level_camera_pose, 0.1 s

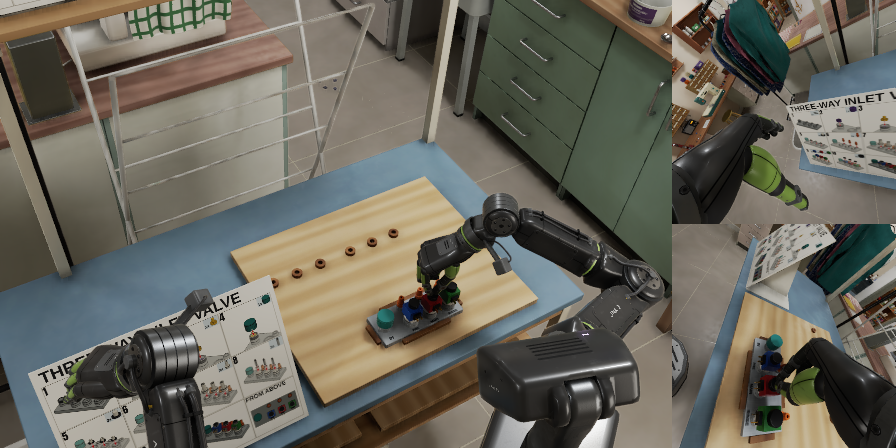R 237 1175 920, 0 100 1, -99 0 -11, 0, tips 14 41 124, 17 52 125, 7 44 67, -10 41 59, -22 40 54. L -258 915 519, 0 100 0, 91 0 -42, 96, tips 15 12 123, 21 -106 124, 4 -106 125, -13 -107 122, -28 -104 102. Base. Camera 1287, 3 73 68, 100 -3 0
R559794480500600501401500489000t500500500i500500500m500500500r500500500l500500500 L436729380500600500591500458096t500500500i500500500m500500500r500500500l500500500 B500500500

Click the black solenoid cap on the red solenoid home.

R560797480501600500401501488000t502513496i501490497m500500498r500501499l500501499
